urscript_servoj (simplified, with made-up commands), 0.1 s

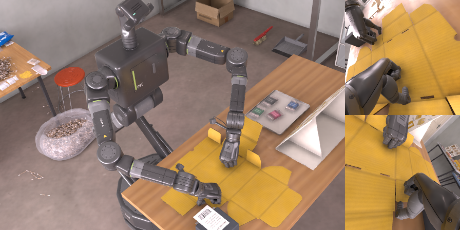R joints 68 32 -74 61 97 -54 -50, 591 -159 -4, 0 -1 -100, 40 92 0, 11, tips 16 17 107, 20 42 63, 6 43 74, -10 40 66, -21 39 60. L joints 84 23 -103 77 93 -51 -22, 508 54 -8, -6 26 -96, -26 93 26, 12, tips 17 -16 107, 21 -42 63, 6 -43 74, -10 -40 66, -21 -39 60. Torso joints 265. Base. Camera 1310 -858 1381, -59 46 -66, 69 71 -11
right: servoj([1.1855, 0.5545, -1.2877, 1.0597, 1.7000, -0.9491, -0.8729])
right: rq_move(226)
right: set_thumb([0.016, 0.017, 0.107])
right: set_index([0.020, 0.042, 0.063])
right: set_middle([0.006, 0.043, 0.074])
right: set_ring([-0.010, 0.040, 0.066])
right: set_little([-0.021, 0.039, 0.060])
left: servoj([1.4614, 0.3949, -1.8029, 1.3418, 1.6156, -0.8875, -0.3881])
left: rq_move(224)
left: set_thumb([0.017, -0.016, 0.107])
left: set_index([0.021, -0.042, 0.063])
left: set_middle([0.006, -0.043, 0.074])
left: set_ring([-0.010, -0.040, 0.066])
left: set_little([-0.021, -0.039, 0.060])
set_torso([0.265])
set_base([0.000, 0.000, 0.0000])

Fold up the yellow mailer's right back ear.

right: servoj([1.1535, 0.5653, -1.2458, 1.0719, 1.7446, -0.9193, -0.9179])
right: rq_move(227)
right: set_thumb([0.017, 0.017, 0.106])
right: set_index([0.021, 0.042, 0.064])
right: set_ring([-0.010, 0.040, 0.067])
right: set_little([-0.021, 0.039, 0.059])
left: servoj([1.4377, 0.3937, -1.8046, 1.3244, 1.6219, -0.8732, -0.4117])
left: rq_move(227)
left: set_thumb([0.016, -0.017, 0.107])
left: set_index([0.021, -0.041, 0.064])
left: set_middle([0.006, -0.043, 0.075])
left: set_ring([-0.011, -0.040, 0.066])
left: set_little([-0.021, -0.039, 0.059])
